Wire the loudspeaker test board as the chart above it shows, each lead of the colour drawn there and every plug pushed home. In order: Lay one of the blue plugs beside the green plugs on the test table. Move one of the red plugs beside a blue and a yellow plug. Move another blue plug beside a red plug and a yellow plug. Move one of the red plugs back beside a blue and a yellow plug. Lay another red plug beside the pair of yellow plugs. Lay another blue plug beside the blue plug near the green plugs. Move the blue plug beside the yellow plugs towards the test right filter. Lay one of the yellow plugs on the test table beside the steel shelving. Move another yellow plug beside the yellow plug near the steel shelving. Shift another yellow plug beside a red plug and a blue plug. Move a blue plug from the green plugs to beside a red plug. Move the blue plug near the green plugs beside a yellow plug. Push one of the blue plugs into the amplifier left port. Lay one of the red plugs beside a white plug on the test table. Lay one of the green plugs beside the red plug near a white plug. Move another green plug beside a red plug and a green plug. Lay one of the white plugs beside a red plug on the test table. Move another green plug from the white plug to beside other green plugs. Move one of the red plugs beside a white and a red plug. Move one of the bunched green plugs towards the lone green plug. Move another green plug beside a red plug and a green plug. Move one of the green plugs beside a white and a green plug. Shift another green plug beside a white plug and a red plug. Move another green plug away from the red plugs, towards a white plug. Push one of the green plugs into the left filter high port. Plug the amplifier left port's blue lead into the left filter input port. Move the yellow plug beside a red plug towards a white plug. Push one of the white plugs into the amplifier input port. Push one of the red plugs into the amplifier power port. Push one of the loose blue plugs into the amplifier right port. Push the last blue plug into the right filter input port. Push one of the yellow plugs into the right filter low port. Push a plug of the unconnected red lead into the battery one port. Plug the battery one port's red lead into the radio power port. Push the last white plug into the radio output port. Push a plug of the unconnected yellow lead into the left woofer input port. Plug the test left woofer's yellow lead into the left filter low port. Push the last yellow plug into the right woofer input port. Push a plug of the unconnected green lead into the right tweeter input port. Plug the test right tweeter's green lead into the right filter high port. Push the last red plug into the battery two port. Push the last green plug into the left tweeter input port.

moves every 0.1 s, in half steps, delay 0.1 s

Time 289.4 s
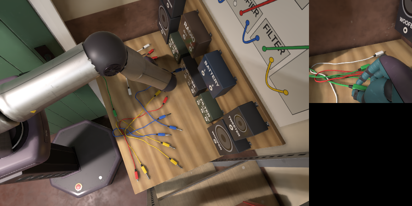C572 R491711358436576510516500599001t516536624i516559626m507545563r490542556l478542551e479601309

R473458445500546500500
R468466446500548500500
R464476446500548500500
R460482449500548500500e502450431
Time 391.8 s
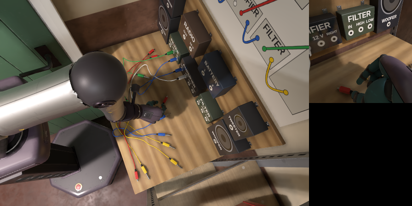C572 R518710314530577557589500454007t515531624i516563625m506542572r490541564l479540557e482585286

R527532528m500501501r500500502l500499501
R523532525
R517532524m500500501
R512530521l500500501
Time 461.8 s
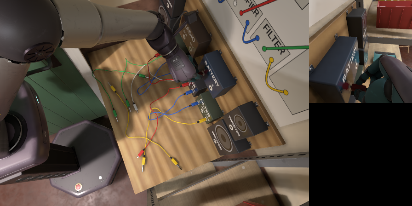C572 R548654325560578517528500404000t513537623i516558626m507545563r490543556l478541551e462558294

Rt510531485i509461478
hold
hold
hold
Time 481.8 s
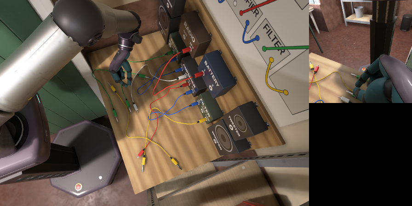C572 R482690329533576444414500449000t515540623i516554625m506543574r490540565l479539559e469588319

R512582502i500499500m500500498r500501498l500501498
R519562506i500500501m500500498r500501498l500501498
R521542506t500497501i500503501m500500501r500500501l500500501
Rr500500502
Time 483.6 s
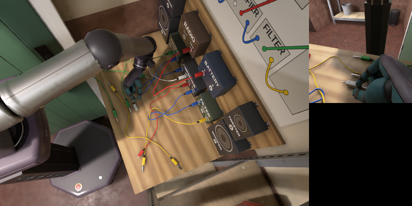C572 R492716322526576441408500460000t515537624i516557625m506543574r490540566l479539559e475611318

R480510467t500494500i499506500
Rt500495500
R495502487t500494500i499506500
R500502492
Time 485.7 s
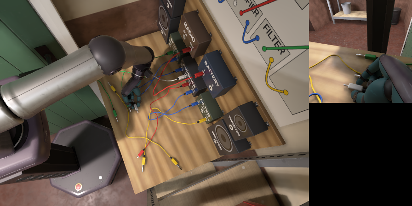C572 R490722316526576441408500460003t516533625i516559626m506543574r490540566l479539559e477614316

Rt499508497i501492497m500500499r500500499l500500499
Rt500516494i502484494m500500497r500500497l501500497
Rt501522491i504479491
R498498498m500500497r500500497
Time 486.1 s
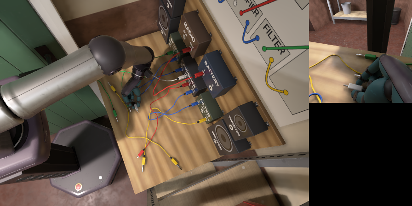C572 R490723316526576441408500460001t516534624i516557625m506543573r490540565l479539558e477614316

R498492498t501518494i503483493m500500497r500500497l501500498
R497482504504500501500t500510497i498488496m500500497l501500498
R493472515509500504500t502508498i497490496m500500497r500500497l500500498
R485462532519500508500m500500497r500500497l500500498
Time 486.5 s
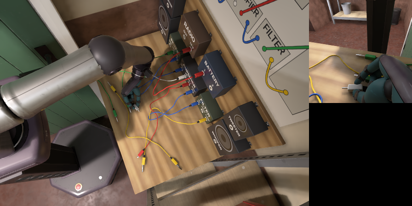C572 R489722317525577441408500460000t514535624i519558626m506543569r490540561l479539555e477613316

R476456548528500512500t503509497m500500497l500500498
R471452561536500516500t502510497i501491497m500500497r500501497l500501498e517452457
R468448567540500516500e521456449
R471450563536500516500m500501498l500501499
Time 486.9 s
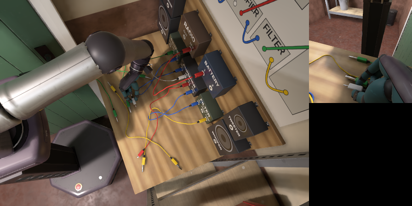C572 R486716323521584451408500460001t516534624i516557625m506544565r490540558l479539553e478606313

R477458550530500512500t501512497r499501499l500501499
R483470535521500508500t501510497
R490482518m500501499r499501499l500501499
R494490507505500503500r500502499
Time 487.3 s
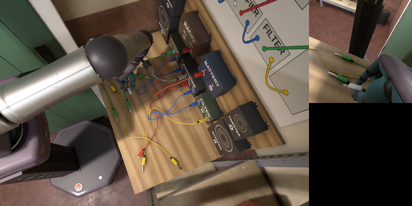C572 R482710332515592465408500460002t516534624i516558625m506545563r490542557l478541551e480600306

hold
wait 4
R498500498
hold
hold
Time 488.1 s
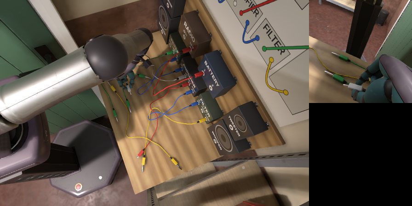C572 R482709334513594468408500460002t516534624i516558625m507545563r490543556l478542551e480600306

R493490494
R488476491
R482450490
R480426490500498500500
R485404495500494500500
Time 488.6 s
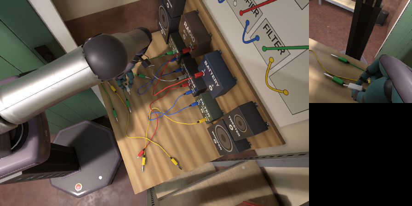C572 R480706334514594468408500460002t516534624i516558625m507545563r490543556l478542551e480597305

R492392498498488498500
R505394503495478497500
R514404509493468496500
R524418513491458496500t501511497i501490497
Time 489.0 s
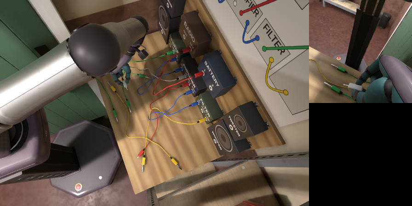C572 R479691333516594469411500455002t516534624i516558625m507545563r490543556l478542551e477585302

R529426516491452494500t501513496i502488496
R533432519491450492500t501511497i502490497
R533436519492448490500i502489496
R537442520492448490500
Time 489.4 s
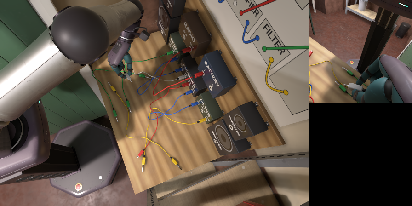C572 R484679336526592470424500435002t516535624i516558626m507545563r490543556l478542551e473579305

R542450523492448490500t501509497i501490496
R548458524492448490500i501491497
R554466527492448488500
R557472530494446489500t501511497i501490497
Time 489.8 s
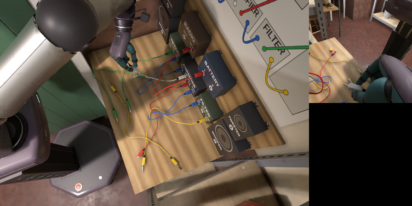C572 R490671340538589475445500417002t516534624i516557625m507545563r490543556l478542551e468575309

R557474530494448489500t501510497i502490497
R559476531497448487500t501512497i502488496
R559476531497448487500t501509497i502490496
R559474531499446487500t501511496i502488495
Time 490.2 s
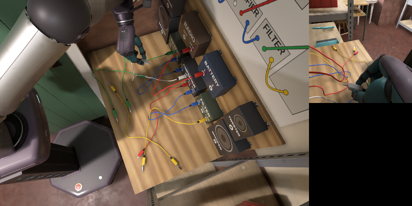C572 R500667346549586485470500405002t517535624i516558626m507545563r490543556l478542551e466573311

R557472528499446487500t501514495i502486495
R558468526500446488500t502516494i503485494
R556462524501448486500t502518494i503483494
R556460526500450488500t501516495i502485494
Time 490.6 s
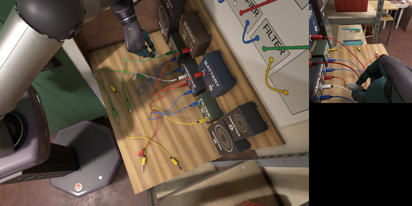C572 R510663351557582499498500400002t517535624i516557625m507545563r490543556l478542551e463569311

R554460525502454488500t502517494i502482493
R552466523502462490500t502515495i502484494
R551474519502470492500t501513496i502486495
R542482515501480496500t501509498i501491497
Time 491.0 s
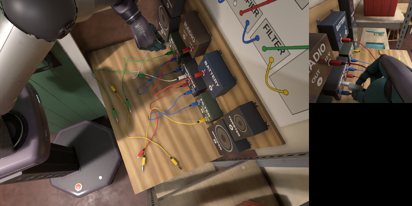C572 R519657356560579515524500403001t517535624i516557625m507545563r490543556l478542551e462565307

R532490511
Rt501509497
R508498500500498498500t501510497
R502498498
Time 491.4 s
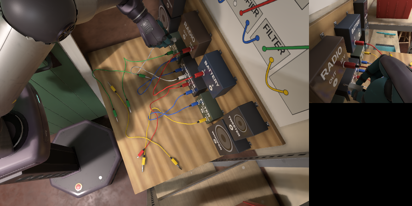C572 R525655359560578520532500405002t517534625i516558625m507545563r490543556l478542551e462565306

hold
R498498498
hold
hold
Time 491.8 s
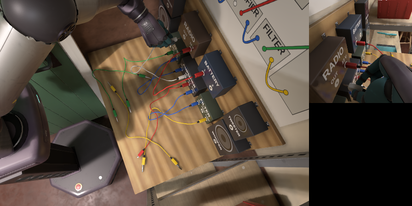C572 R525655359560577520532500405002t517534624i516558625m507545563r490543556l478542551e462565306

R504498499500498502500
R510496500499498504500
R516496501499496506500
R520496502498496508500
R520496504
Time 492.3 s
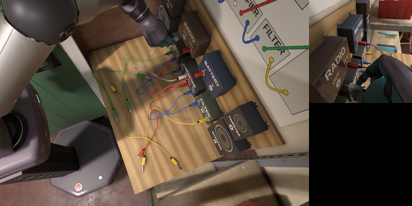C572 R526655359559578520533500406002t517534624i516558625m507545563r490543556l478542551e463565306

R517496506
R513498505
R509498504
hold
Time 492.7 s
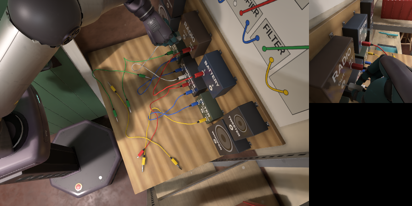C572 R529654361556580521534500406002t517534624i516558625m507545563r490543556l478542551e464566306

hold
Rt501512496i502488496
Rt501514495i502486495
Rt502516495i503484494
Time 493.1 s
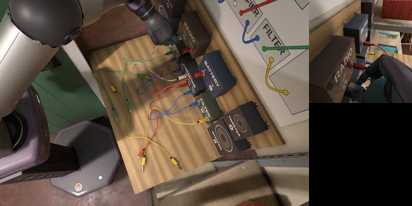C572 R530654361556580521534500406002t516535624i516558625m507545563r490543556l478542551e464567306

Rt502517494i503482493
Rt503523491i505476489
R504498501t504533483i507467481m500500501
R505498503t505535482i508466480
R511498508i508465480
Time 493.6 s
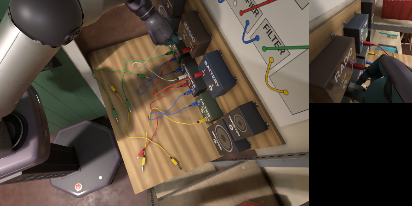C572 R530655361556580521534500406001t516536624i516557625m507545563r490543556l478542551e464567306

R514498511
R520498514m500500499
R521496515
R523496515
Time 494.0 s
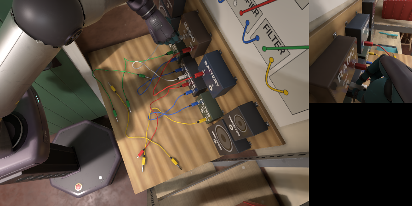C572 R531655362556580520534500406000t516537624i516558626m507545563r490543556l478542551e465568307

R523498515t505533483
hold
hold
hold
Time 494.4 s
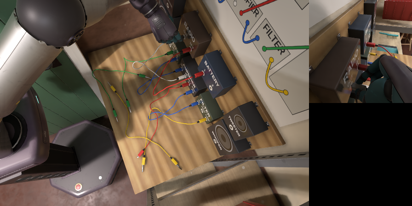C572 R533654363556580520534500406000t511539623i515560626m507545562r490543556l478542551e465570308

hold
hold
hold
hold
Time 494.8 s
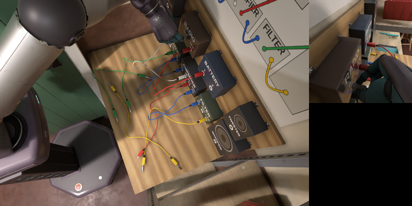C572 R533654363556580520533500406000t511539622i515560626m507545562r490543556l478542551e465570308

R504500503
R500500498t507524489i506470486
R501500496t502509497i502489497
Rt500499500i500501500
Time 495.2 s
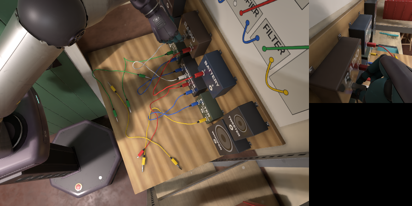C572 R533654363556580520534500406000t511539623i515560626m507545562r490543556l478542551e465570308

Rt500497500i500503500
Rt500495500i499504499
Rt503492501i500504499m500499505r500498504l500499504
Rt503493501m500499504r500499503l500499503
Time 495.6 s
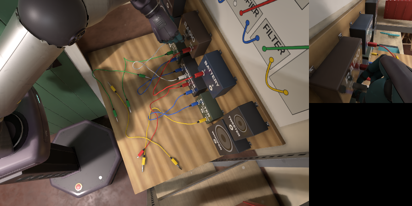C572 R534654363556580521534500406004t510536623i515564626m507545562r490543556l478542551e465569308

Rt504496502i500501500m500499508r500498507l501498506
Rt502498501i500499500m500500505r500499504l500500503
R495492495i500498500r500500504l500500503
R489486494m500500502r500500502l500500502
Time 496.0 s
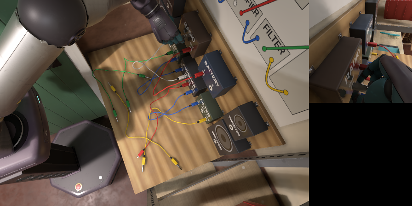C572 R534654363556580521534500406011t514529624i515567626m507544570r490541562l478540556e465569307

R474472488t501500500m499500502r500500502
R459462481t501499500r500500502
R434454472m500500502r500500502l501500501
R414452464500502500500t500499500i500501500m500500502r500499501
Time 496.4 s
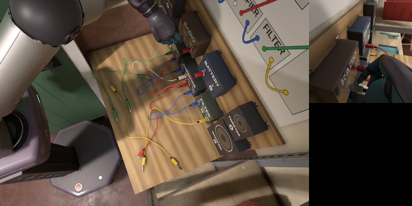C572 R531651362557580521535500406010t515529624i515565626m506544572r490541565l478540558e464566306

R391458455500508500500r500499501
R376466448500514500500l500499501
R365480441500522500500
R362492437500528500500
